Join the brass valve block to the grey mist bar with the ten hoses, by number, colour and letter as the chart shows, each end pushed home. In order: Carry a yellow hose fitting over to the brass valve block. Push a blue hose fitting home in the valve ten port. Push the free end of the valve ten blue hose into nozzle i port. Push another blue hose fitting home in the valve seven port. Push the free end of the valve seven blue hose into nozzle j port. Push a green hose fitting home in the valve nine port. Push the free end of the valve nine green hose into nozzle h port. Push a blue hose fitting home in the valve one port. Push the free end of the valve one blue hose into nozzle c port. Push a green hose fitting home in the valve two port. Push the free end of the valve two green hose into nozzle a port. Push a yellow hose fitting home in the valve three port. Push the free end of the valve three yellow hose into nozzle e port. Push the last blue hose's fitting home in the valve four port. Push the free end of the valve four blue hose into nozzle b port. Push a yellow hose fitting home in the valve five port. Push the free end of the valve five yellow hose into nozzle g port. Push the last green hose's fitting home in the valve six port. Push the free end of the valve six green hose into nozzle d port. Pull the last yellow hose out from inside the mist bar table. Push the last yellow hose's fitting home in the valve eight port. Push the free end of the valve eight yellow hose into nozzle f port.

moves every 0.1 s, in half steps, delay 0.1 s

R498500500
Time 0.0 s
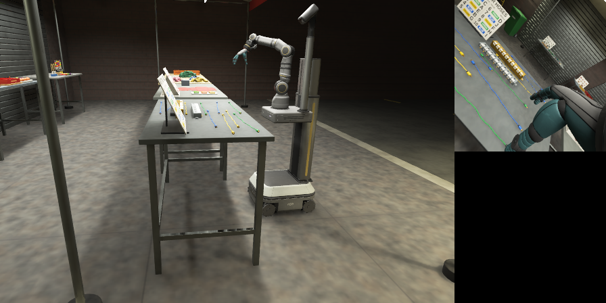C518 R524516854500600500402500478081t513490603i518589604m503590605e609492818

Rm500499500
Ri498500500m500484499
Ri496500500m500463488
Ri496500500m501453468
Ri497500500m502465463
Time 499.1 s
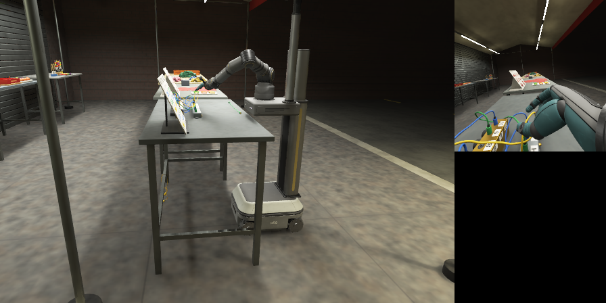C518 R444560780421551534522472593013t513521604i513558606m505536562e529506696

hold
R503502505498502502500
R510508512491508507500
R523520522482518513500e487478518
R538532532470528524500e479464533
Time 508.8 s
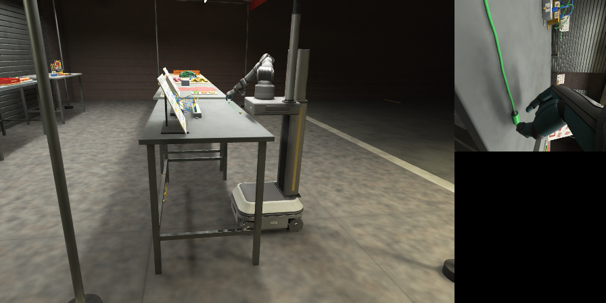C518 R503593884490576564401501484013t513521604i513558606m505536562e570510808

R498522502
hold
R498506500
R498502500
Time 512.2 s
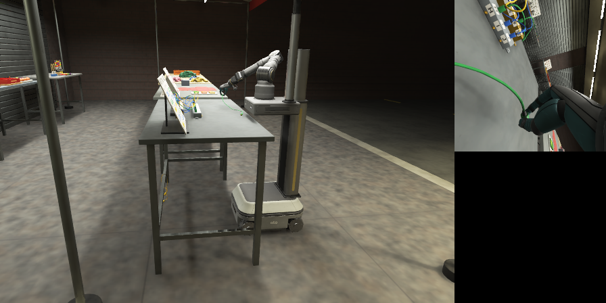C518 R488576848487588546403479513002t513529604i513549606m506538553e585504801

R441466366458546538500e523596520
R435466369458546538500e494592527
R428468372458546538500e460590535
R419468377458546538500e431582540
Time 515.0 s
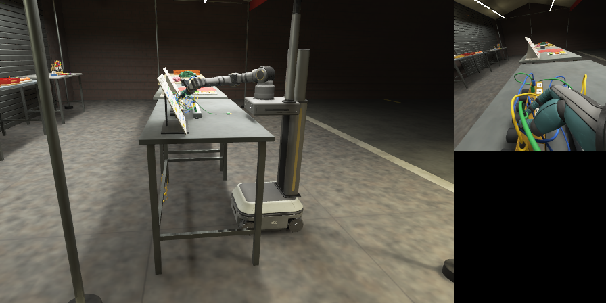C518 R413575766424565503508504600003t513527605i514549605m506538552e510543786

hold
hold
R502500502
hold
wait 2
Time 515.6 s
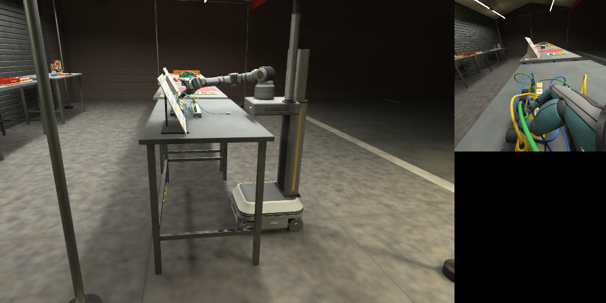C518 R413575766424565503508504600003t513527605i514549605m506538552e511543786

hold
R499504504498500502500
R499506508493500503500
R499508510
R499508510493500503500
R499510508
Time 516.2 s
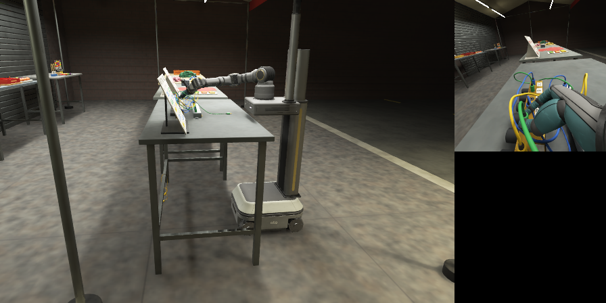C518 R413576767423564502507506600003t513527605i514549605m506538552e511543787

R499512504
R500512502
R500512500
hold
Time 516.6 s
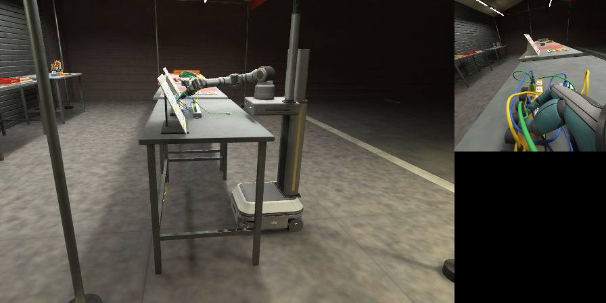C518 R413577768422563501507508599003t513527605i514548605m506538552e512544787

R500506500
Rt501512496i502489496
Rt501514495i502487495
Rt501516495i502485495
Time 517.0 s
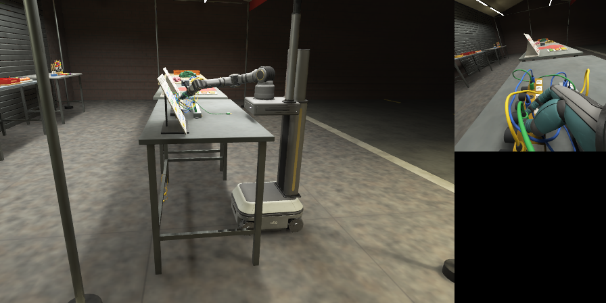C518 R413578768422563501507508599003t513527605i514548605m506538552e512544787

Rt502518494i502483493
Rt502520493i503481492
Rt503522492i504479491
hold
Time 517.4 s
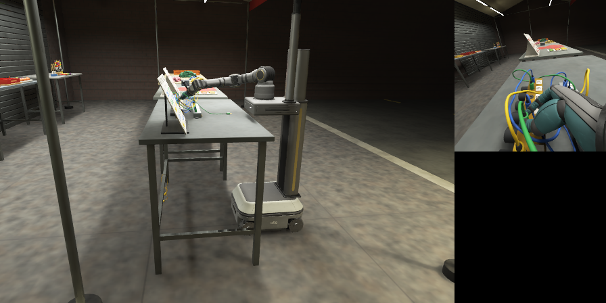C518 R413578768422563501507508599003t512528604i513548606m506538552e512544787

hold
Ri504479490
hold
hold
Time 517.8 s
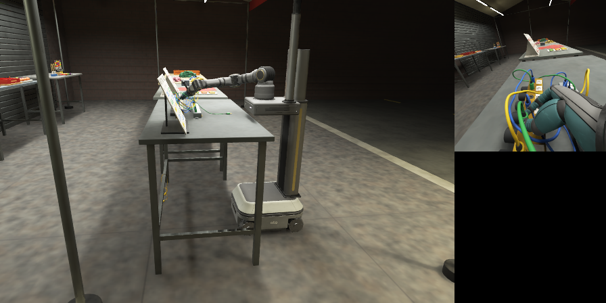C518 R413578768422563501507508599001t512529604i514548606m506538552e512544787

hold
hold
hold
hold
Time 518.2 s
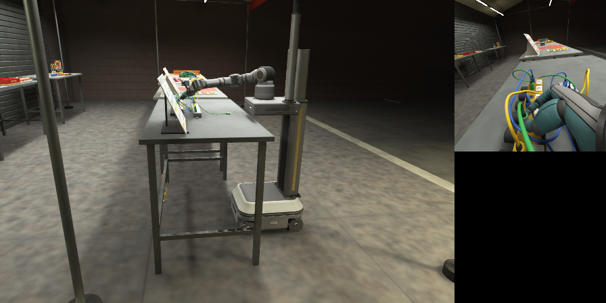C518 R413578768422563501507508599002t511528605i514547605m506538552e512544787

hold
hold
hold
hold
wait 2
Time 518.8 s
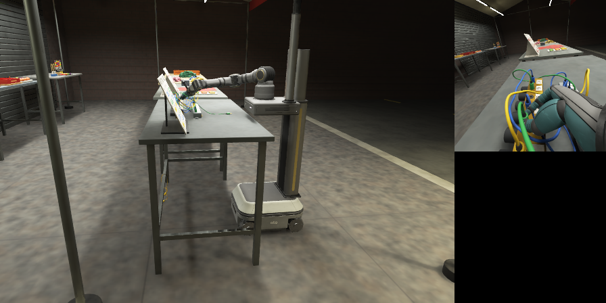C518 R413578768422563501507508599003t511527605i513547605m506538552e512544787

hold
hold
hold
hold
hold
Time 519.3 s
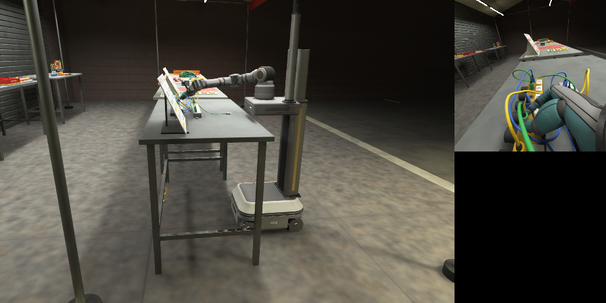C518 R413578768422563501507508599003t510527605i514547605m506538552e512544787

hold
hold
R498506498
R498510498
